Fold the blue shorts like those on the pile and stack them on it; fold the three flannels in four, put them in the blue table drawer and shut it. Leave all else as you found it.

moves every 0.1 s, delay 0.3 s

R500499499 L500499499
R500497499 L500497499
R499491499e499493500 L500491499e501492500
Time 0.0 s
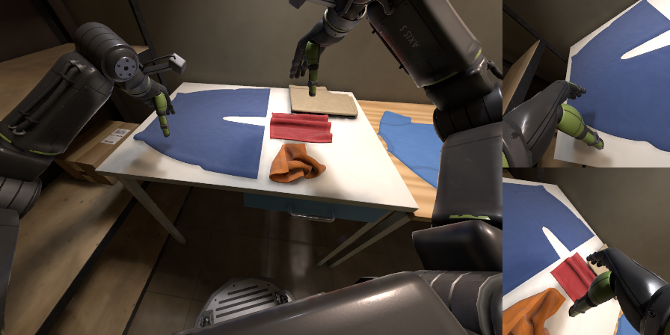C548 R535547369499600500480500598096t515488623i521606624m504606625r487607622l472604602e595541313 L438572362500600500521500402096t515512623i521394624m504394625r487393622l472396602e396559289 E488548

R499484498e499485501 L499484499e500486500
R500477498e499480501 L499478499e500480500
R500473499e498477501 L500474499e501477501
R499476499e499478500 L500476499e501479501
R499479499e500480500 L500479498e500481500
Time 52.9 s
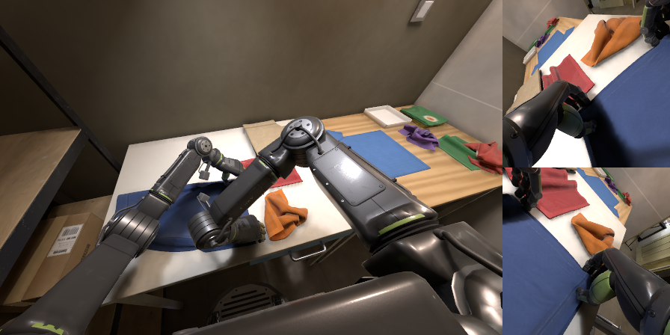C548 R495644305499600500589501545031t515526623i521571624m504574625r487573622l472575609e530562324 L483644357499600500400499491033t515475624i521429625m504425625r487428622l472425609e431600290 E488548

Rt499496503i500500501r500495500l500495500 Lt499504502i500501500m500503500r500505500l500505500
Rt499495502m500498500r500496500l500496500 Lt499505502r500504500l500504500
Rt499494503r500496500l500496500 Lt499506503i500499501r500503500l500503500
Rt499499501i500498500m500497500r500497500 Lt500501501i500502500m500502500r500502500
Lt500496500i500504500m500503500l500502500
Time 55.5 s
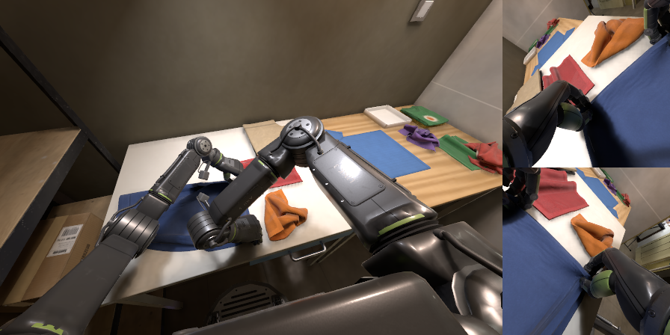C548 R495642304500600500589500545001t517543622i521561625m504559625r487555622l472556609e529561324 L482642356500600500400500492001t517456621i521439625m504442624r487445622l473443609e430600289 E488548

R493477497e499491500 L492475497t501480491r500501500e496496503
R493476497500499500500t502522489l501499500e500494500 L490476497500498500500i499517493m501507497r500502500l500501500e489494501
R493477497500498500500i499483493m500492496e499496500 L490478496t501479490i499518493
R493479497e499498500 L489479496500499500500m501508497l500501500
R494483497l500499500e499499500 L491483496500499500500
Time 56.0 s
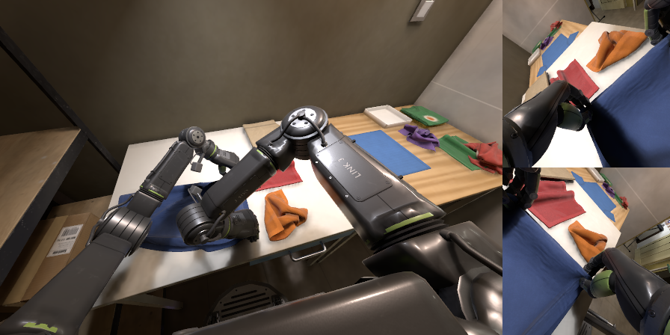C548 R492632304500600500589500546001t517543622i521560626m504558625r487553622l472555610e529556324 L479632355500600500400500490000t517456622i521440626m503442625r487446622l473444609e427598289 E488548

R496487498501499500500m501492497e499500500 L492486497
R498491498e499501500 L495491498
Rt501523489e500501500
R500498499
Ri498483493 L501499499
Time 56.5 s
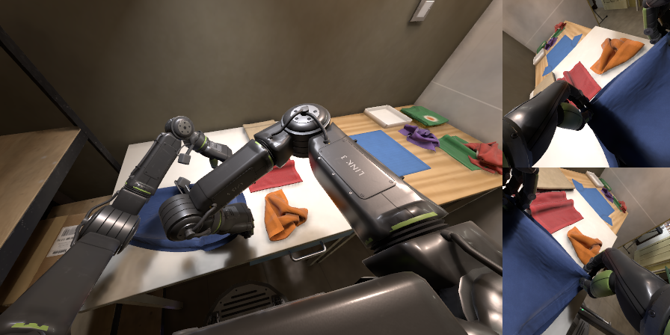C548 R489621303500600500587500549001t517543622i522559626m504557625r487553622l473554610e528555324 L474621354500600500401500488000t517456622i521440626m504442625r487447622l472445609e421595289 E488548

R501499499r500499500
hold
Ri500482493
hold
hold
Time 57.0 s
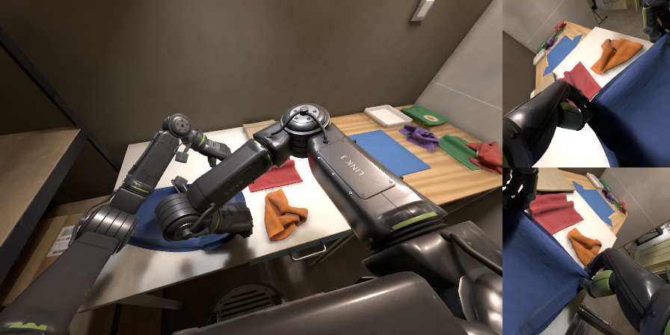C548 R488621302500600500587500549000t517543622i519560626m504557625r487552622l473554610e528555324 L473621353500600500401500488000t517456622i521440626m504442625r487447622l472445609e420595289 E488548

hold
L501498499500499500500
R500494500 L499494499
R499490500500499500500 L497490499500499500500
R498487500500498500500 L495486499500498500500
R498485500500497500500 L494484499500498500500
R498483500500497500500 L494483500500498500500
R499482501500497500500 L494482500500497500500e491489502
R499480502500496500500e501481499 L492480499500497500500e486486501
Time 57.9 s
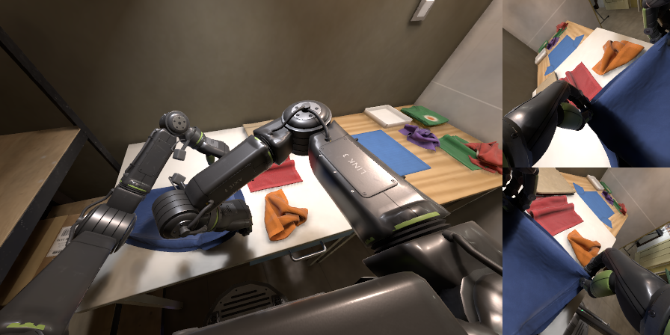C548 R488617303500600500587500550000t517543622i520560626m504557625r487552622l473554610e528552324 L472617353500600500401500486000t517456622i521440626m504442625r487447622l472445609e419594290 E488548

R498478502501496500500e500477498 L491478499500496500500e488487501
R498477501501495499500e500478497 L491477498500496499500
R498476501500495499500e502478497 L490475499501496499500
R499475502500495499500e503476496 L490475499500495499500
R499474503501494500500e504471494 L489474498500494500500
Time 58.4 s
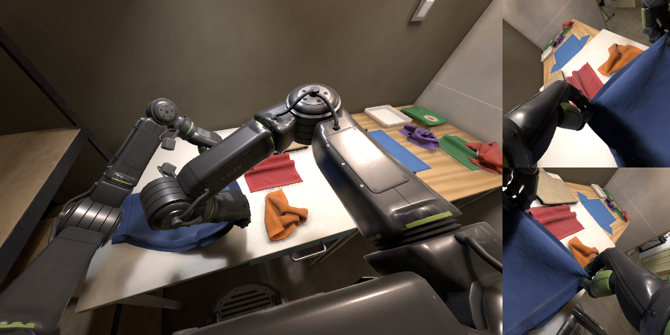C548 R486606304500600501582499557000t517543622i520560626m504557625r487552622l473554610e528542323 L467607353501600500402501480000t517456622i521440626m504442625r487447622l472445609e413588290 E488548

R499473504501493500500e505468492 L488473498500494500500
R500473504501493499500e507466490 L488472498501493499500
R500472505501492499500e508463486 L488471497501492499500
R501471505501492499500e510461483 L488472497500492499500
R502471505501491499500e511462481 L487471497500492499500
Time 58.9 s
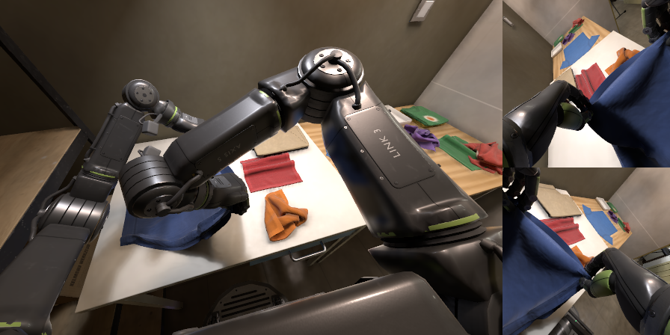C548 R485593306502600502575498566000t517543622i519560626m504556625r487552622l473554610e530525318 L460593353502600501405502470000t517456622i521440626m504442625r487447622l472445609e408582290 E488548

R502471506501491499500e512463480 L487471497500491499500
R502471507501490499500e514466478 L488470496501490499500
R502471508502490499500e515469478 L488471496501490499500
R503471508502490499500m500493497e517479485 L488472495501489498500i499518493
R503471509502489499500e519488492 L488471494501488498500
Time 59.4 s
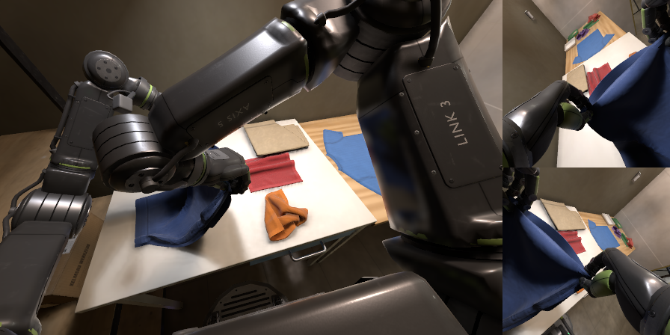C548 R485577310503600504563495578000t518543622i519560626m504556625r487552622l473554610e536504308 L453577352505600502411505454000t517456622i521440626m504442625r487447622l472445609e403576290 E488548

R504472510502488499500e520490493 L488472493502488499500
R504472511503487499500e520485487 L488472493502488499500r500501500l500501500
R503472511503487499500e520487488 L488472492502487498500
R503473511503487499500e520494495 L489473490502486498500
R503474512503486499500e521498499 L489473490502486498500
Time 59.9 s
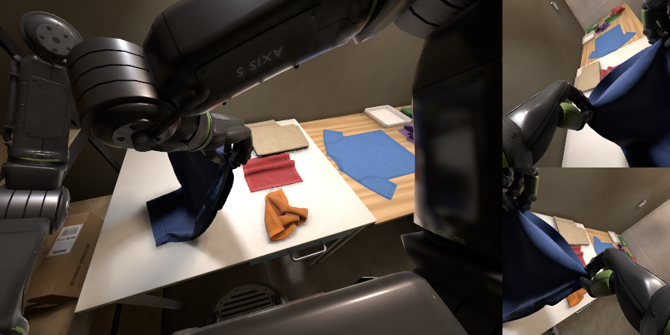C548 R486563315504600507547492588000t518543622i519560626m504555625r487552622l473554610e544497302 L446564350507600506422509438000t517456622i521440626m504442625r487447622l472445609e399571289 E488548

R503475513503486500500 L490474491502486498500e488484493
R503476513503486500500 L491475490503486499500e484481489
R503476513504486500500 L492476488503485499500
R503477513504486500500 L493476488503485498500t502479490i499518493
R502479513503486500500e511504502 L494478488503486499500e491484492
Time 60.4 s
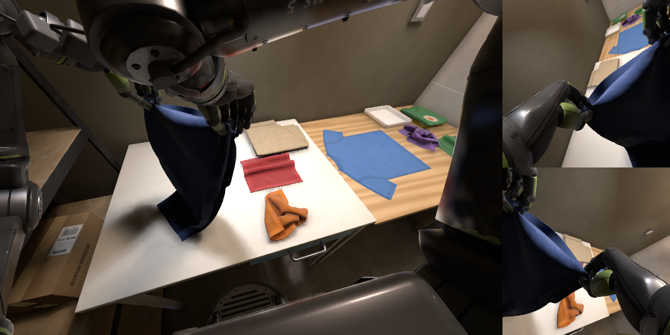C548 R487549322503599514522486596000t519544622i519560626m504555625r487552622l473554610e555493299 L440549346509599511441515421000t517456622i521441626m504443625r487448622l472446609e393564286 E488548

R501480514503487500500e517506503 L495479488503486499500m500508496e488480489
R501480514504487501500l500499500 L496480488503486499500e491483491
R501482513504487501500t499522489e516511508 L497481488503487499500e493482492
R501482513503487501500e514514508 L498482489503487500500e493479490
R500485512503488501500m500494497 L499485489502488500500e494479490
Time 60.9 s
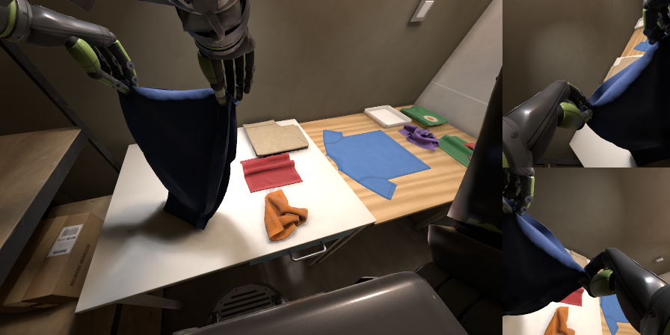C548 R487537330499598520496480598000t519544622i519560626m504554624r487552622l473554610e566495299 L435537340507598520466521408000t517455622i521440626m504443625r487448622l472446609e387555280 E488548

R500484511503489501500 L500484489503488500500e495478490
R499487510503490501500 L500486490503489500500e496479490
R499488510502490501500 L501487491503490500500e497479490
R499489509502491501500t499522489i501481493 L501488492502491500500e499482493
R499490508502492501500 L502489492502492500500e501484495
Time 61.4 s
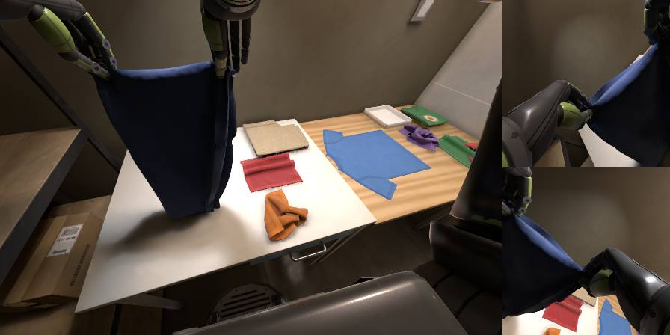C548 R486528338493597525474474593000t520544622i519560626m504554624r487552622l473553610e573500302 L433529335503597526489526404000t516455622i521440626m504443625r487448622l472446609e383544275 E488548

R500492507502493501500 L502491493502493500500e501487496
R500492505502494501500r500499500 L502492494502494500500e501490497
R500495502 L502494496501496500500e501494499
R501498500
hold
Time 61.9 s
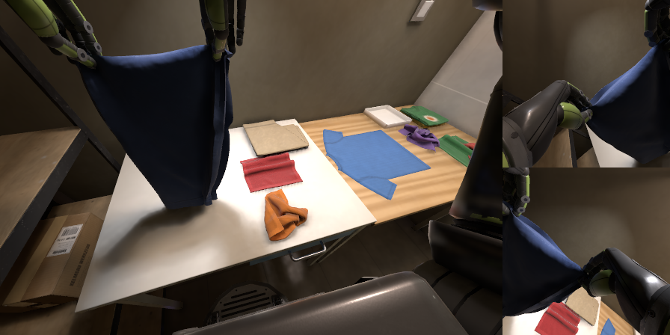C548 R485523344487595527458470586000t521544622i522560626m503553624r487552622l473553610e577504304 L433523331498595531506531405000t516455622i521440626m504443625r487448622l472446609e382534271 E488548

hold
hold
hold
R501499498
R500499497
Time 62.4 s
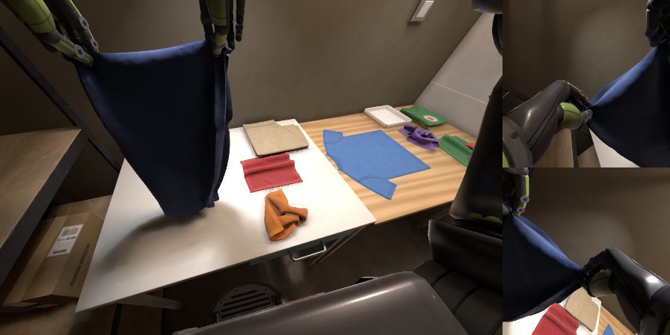C548 R485522344486595528457469585000t521544622i522560626m503553624r487551622l473553610e577504304 L433522330497595531509531405000t516455622i521440626m504443625r487448622l472446609e383533271 E488548

hold
hold
hold
hold
hold
